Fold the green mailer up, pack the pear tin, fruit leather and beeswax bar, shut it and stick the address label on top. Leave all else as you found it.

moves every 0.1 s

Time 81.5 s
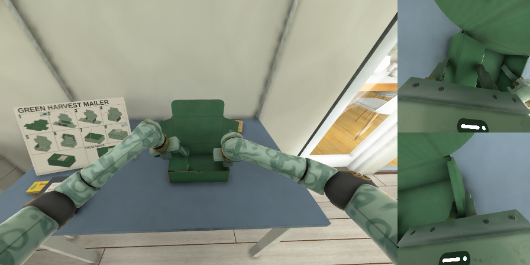C538 R534627358501590543600499501009e593575295 L479616357527590534596471501065e414586289 E500539

L495521501500499520488
L493518502500500519500
L491517503502500518462
L490511506506500513500
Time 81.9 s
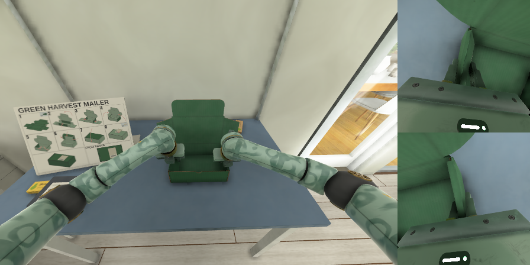C538 R534627358501590543600499501009e593575295 L475622358501593537600498501019e419585293 E500539

L493509508508500505500
L496508508506500501500
hold
hold
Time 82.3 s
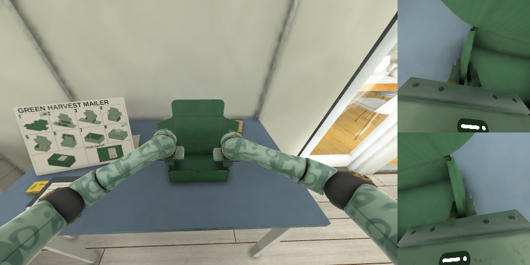C538 R534627358501590543600499501009e593575295 L474623359499590543600501501016e418586292 E500539

hold
hold
hold
hold
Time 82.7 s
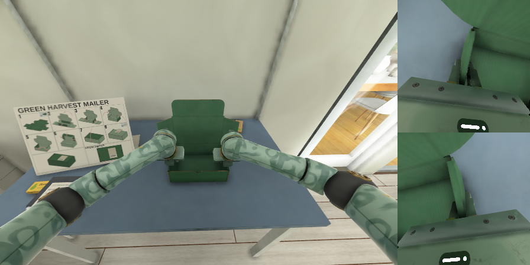C538 R534627358501590543600499501009e593575295 L474623359499590544600500501016e418586292 E500539

L497503502
L496503502500500500497
L496503502500500500496
hold
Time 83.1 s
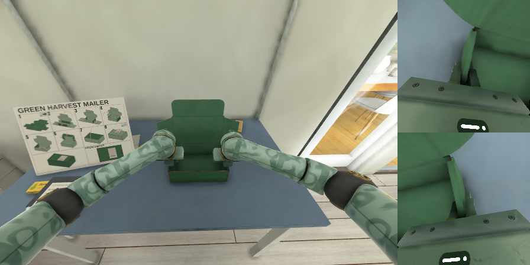C538 R534627358501590543600499501009e593575295 L474623359500590544600500500013e418586291 E500539

hold
hold
L498502502500499501497
hold
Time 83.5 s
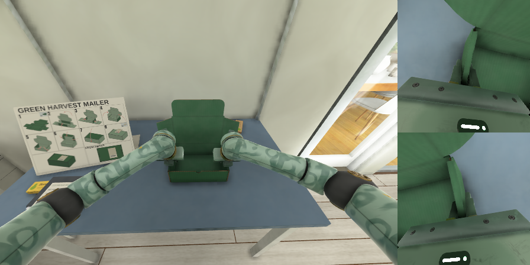C538 R534627358501590543600499501009e593575295 L474624359499590544600500501011e418586291 E500539

L498502502
hold
hold
hold
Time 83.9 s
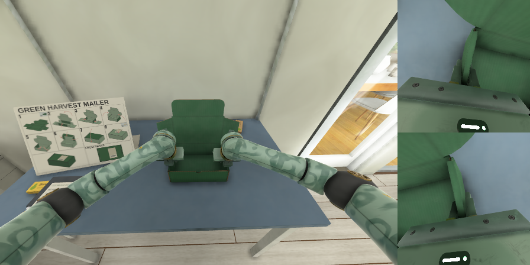C538 R534627358501590543600499501009e593575295 L474624359499590544600501501011e418586291 E500539

hold
hold
hold
L498502502499500500497
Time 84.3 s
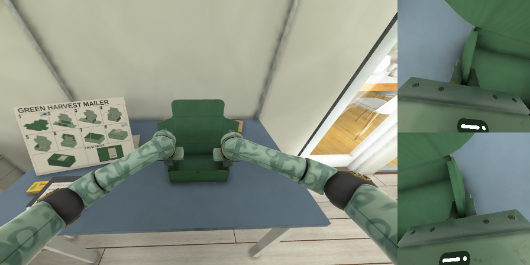C538 R534627358501590543600499501009e593575295 L474624359499590544600501501010e418586291 E500539

L499505502
L499511502
L499516502
L499518502
